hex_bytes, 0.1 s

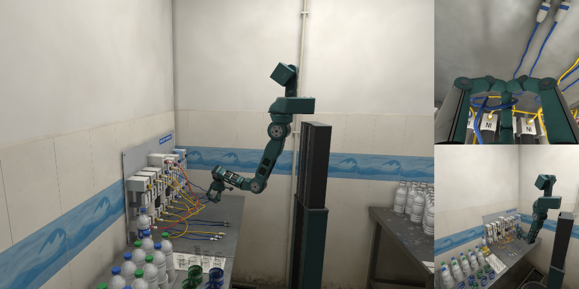R -19 724 1686, -27 96 5, -48 -9 -87, 0, tips 0 -8 138, 6 4 138, -7 4 137. Base. Camera 849, 0 20 98, 100 -1 0

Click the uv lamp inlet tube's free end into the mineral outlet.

8587CB7D8800800800FFF800800800800800800800800800800800800
